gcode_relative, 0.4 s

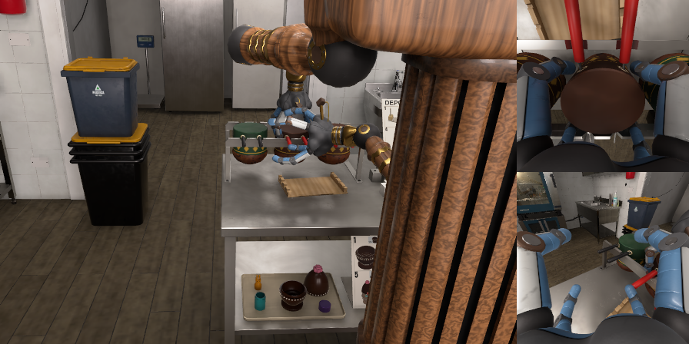R 637 267 224, 52 83 -18, 53 -48 -69, 152, tips 0 -86 179, 85 0 179, 0 86 179, -86 0 179. L 853 201 148, 0 0 -100, -71 71 0, 134, tips 0 77 179, 76 -1 179, 0 -77 179, -77 0 179. Base. Camera -732 461 697, 91 -8 -41, -7 -100 3

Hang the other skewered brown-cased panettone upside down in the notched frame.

T1 G91 G1 X-5.2 Y-0.5 Z0.0 A0.0 B0.0 C0.0 S152.4
T2 G91 G1 X-0.2 Y0.2 Z6.0 A0.0 B0.0 C0.0 S140.4
T2 M100 (thumb) 0.0 -0.3 0.1
T2 M100 (middle) 0.0 1.1 0.1
T2 M100 (ring) 1.4 0.0 0.1
